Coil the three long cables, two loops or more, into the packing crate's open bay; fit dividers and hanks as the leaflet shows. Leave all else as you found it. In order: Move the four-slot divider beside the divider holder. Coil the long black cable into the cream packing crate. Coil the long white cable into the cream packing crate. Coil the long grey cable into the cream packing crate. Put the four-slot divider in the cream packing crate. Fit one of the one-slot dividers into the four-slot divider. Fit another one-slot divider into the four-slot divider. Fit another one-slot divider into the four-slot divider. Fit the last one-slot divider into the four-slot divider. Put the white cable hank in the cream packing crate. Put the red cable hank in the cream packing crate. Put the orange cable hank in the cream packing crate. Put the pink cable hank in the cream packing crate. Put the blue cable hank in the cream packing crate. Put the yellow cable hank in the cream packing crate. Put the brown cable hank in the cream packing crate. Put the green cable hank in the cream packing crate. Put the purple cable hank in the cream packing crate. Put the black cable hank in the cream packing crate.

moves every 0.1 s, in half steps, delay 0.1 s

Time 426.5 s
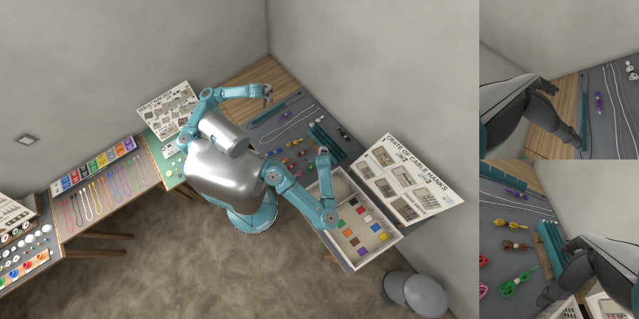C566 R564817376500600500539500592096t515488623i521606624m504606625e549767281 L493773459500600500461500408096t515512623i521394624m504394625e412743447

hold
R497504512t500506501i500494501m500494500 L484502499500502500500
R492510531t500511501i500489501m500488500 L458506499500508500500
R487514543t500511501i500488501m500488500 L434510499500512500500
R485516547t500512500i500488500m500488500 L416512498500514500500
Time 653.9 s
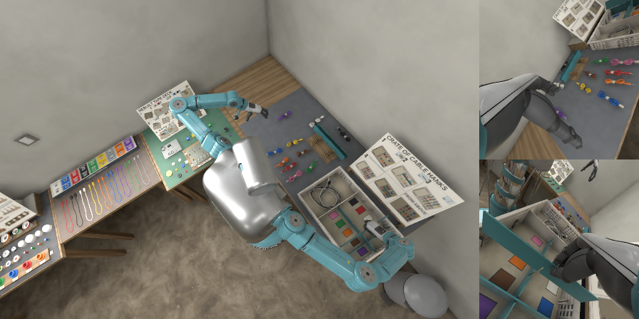C566 R612823273501600506451496587000t515540624i521553625m504554625e570744225 L475781432500600500400500490096t515512623i521394624m504394625e382719416

R502512502498500504500
R502514502498500504500
R502516502498500504500
R502516502498500504500
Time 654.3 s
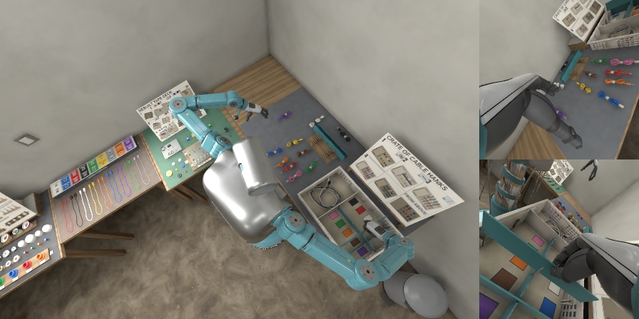C566 R612825273499600505451495587000t515540624i521553625m504554625e571746227 L475781432500600500400500490096t515512623i521394624m504394625e382719416

R502516502
R500510500498500502500e507500510
hold
hold
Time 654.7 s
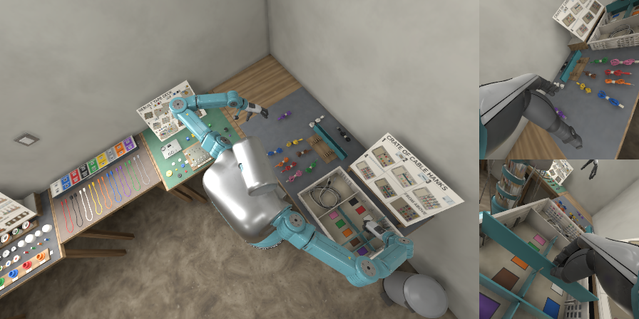C566 R612829274496600503451495587000t515540624i521553625m504554625e572747230 L475781432500600500400500490096t515512623i521394624m504394625e382719416

hold
R500508502
R502516502
R502522502
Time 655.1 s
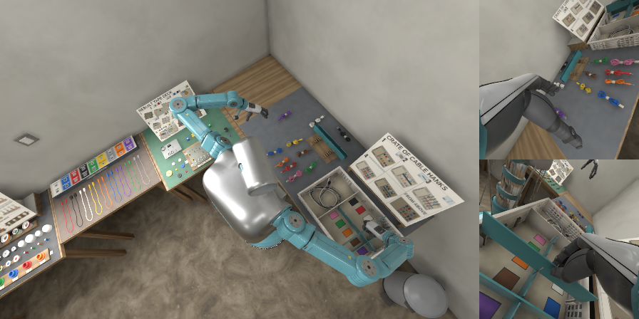C566 R612829273496600503451495587000t515540624i521553625m504554625e573747230 L475781432500600500400500490096t515512623i521394624m504394625e382719416

R500524500
R500528498
R500532500
R500536500
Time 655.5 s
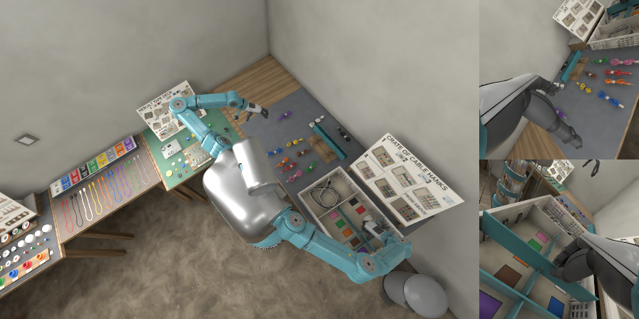C566 R612834274496600503451495587000t515540624i521553625m504554625e574750233 L475781432500600500400500490096t515512623i521394624m504394625e382719416

R500536500
R500532500
R500526500
R500516500
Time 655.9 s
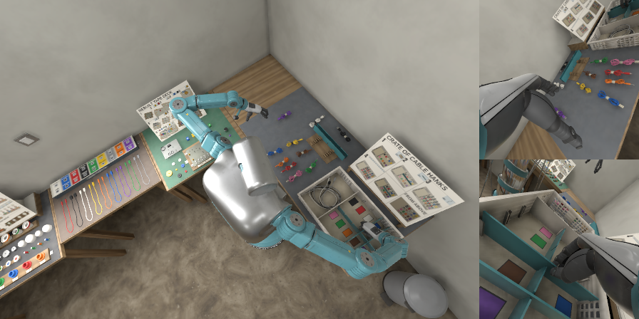C566 R612842274496600503451495587000t515540624i521553625m504554625e575755236 L475781432500600500400500490096t515512623i521394624m504394625e382719416

hold
hold
Rt501510496i500492497
Rt500503499i500497499m500499500
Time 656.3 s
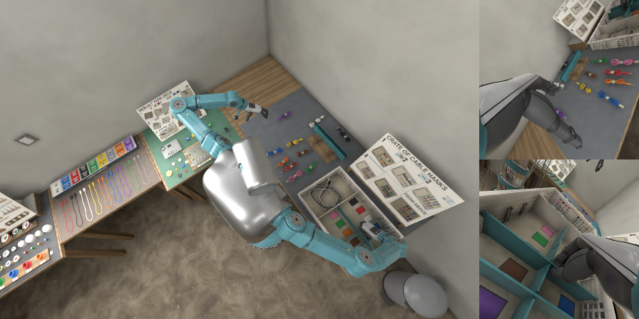C566 R612844274496600503451495587000t515540624i521553625m504554625e575756237 L475781432500600500400500490096t515512623i521394624m504394625e382719416

Rt500499500i500501500m500501500
Rt500499500i499502500m500502500
Rt500499500i500502500m500502500
Rt500498500i500502500m500503500
R500494500t500496500i500504500m500504500
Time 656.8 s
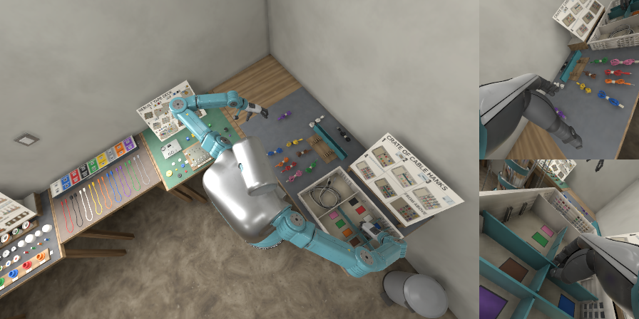C566 R612844274496600503451495587002t515538624i521555625m504556625e575756237 L475781432500600500400500490096t515512623i521394624m504394625e382719416

R500488500i500504500
R500476500i500504500m500503500
R500462500t500498500
R500444500
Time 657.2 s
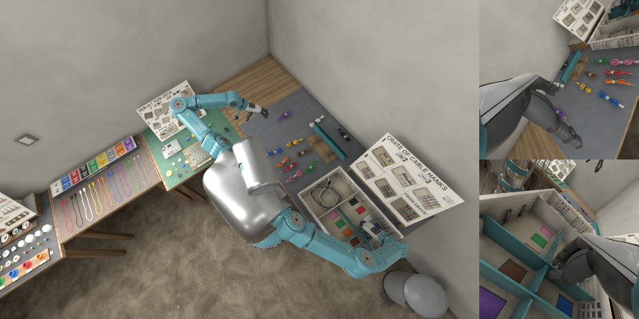C566 R612841274496600503451496587010t515535624i521559625m504560625e574754236 L475781432500600500400500490096t515512623i521394624m504394625e382719416

R498428502
R494418506
R489418511
R483428515
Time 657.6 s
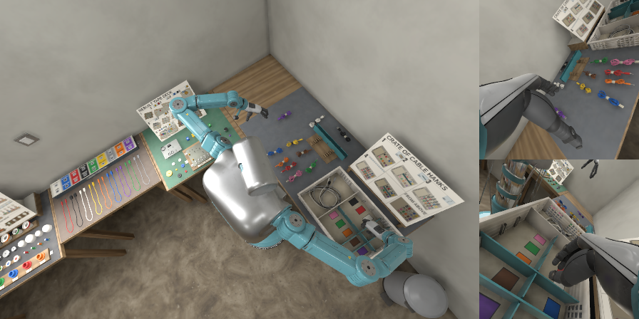C566 R612827274497600503451496587012t515533624i521560625m504561625e572747229 L475781432500600500400500490096t515512623i521394624m504394625e382719416

R483444517
R489470511
R496490504
hold
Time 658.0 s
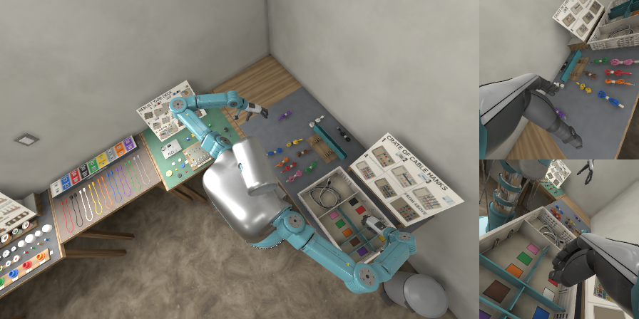C566 R609815277497600503451496587012t515533624i521560625m504561625e569742224 L475781432500600500400500490096t515512623i521394624m504394625e382719416

hold
B501504503
B504515512
B507529525
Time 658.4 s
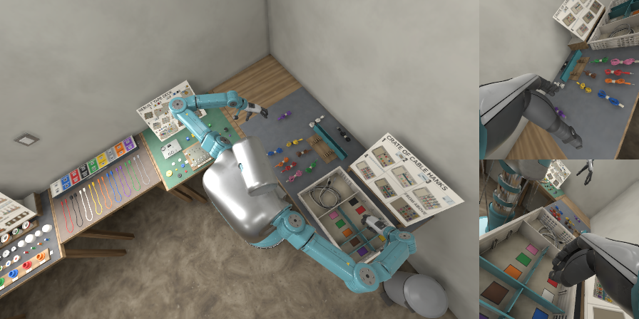C566 R608815279496600503450495587012t515533624i521560625m504561625e569742225 L474781432500600500401500490096t515512623i521394624m504394625e381719417

B510543536
B511551543
B512554545
B511551542
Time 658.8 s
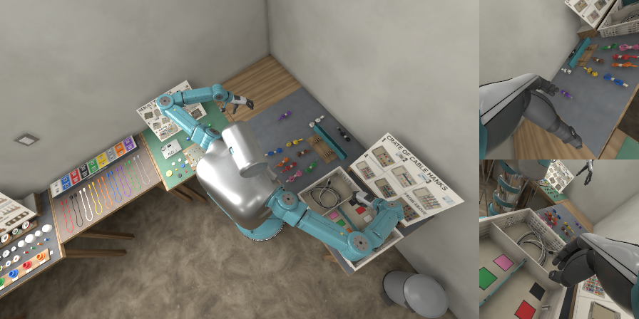C566 R601815314496600503441495580012t515533624i521560625m504561625e569742251 L450781451500600500402500478096t515512623i521394624m504394625e363719423

B509542535
B507529525
B504514512
hold
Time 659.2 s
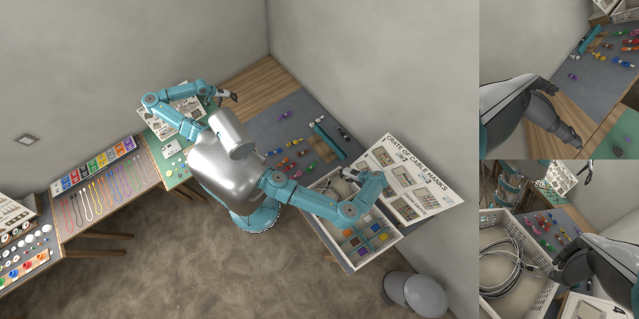C566 R592815341496600502434496575012t515533624i521560625m504561625e566742280 L429782464501600500405501470096t515512623i521394624m504394625e342719429

hold
hold
hold
hold
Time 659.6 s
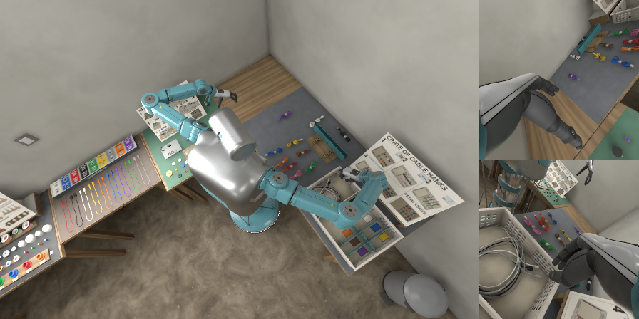C566 R593815341496600502433495575012t515533624i521560625m504561625e566742281 L429781464500600500405500469096t515512623i521394624m504394625e341719429

hold
hold
hold
R502502522496516502500
